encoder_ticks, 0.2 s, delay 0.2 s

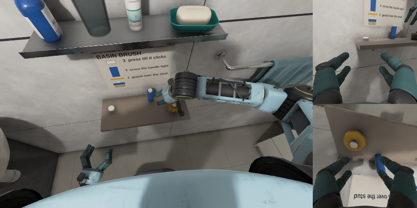R joints 56 45 -77 125 39 -82 -25, 446 -99 1004, 45 9 -89, -22 98 -1, 66, tips 19 -41 131, 19 41 131, -19 41 131, -19 -41 131. L joints -39 45 -38 95 50 61 63, 278 231 877, 97 -24 0, -24 -97 0, 70, tips 19 43 131, 19 -43 132, -19 -43 132, -19 43 132. Torso joints 819. Base. Camera 119 -8 1503, 51 -6 -86, -12 -99 0
2688,2558,1167,3470,2494,1115,1761,66,19,-41,131,19,41,131,-19,41,131,-19,-41,131,1608,2556,1617,3129,2616,2737,2769,70,19,43,131,19,-43,132,-19,-43,132,-19,43,132,819,0,0,2048

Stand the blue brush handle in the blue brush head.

2654,2449,1105,3458,2227,1057,1930,66,19,-42,131,19,41,131,-19,41,131,-19,-41,131,1608,2556,1617,3129,2616,2737,2769,70,19,43,131,19,-43,132,-19,-43,132,-19,43,132,819,0,0,2048
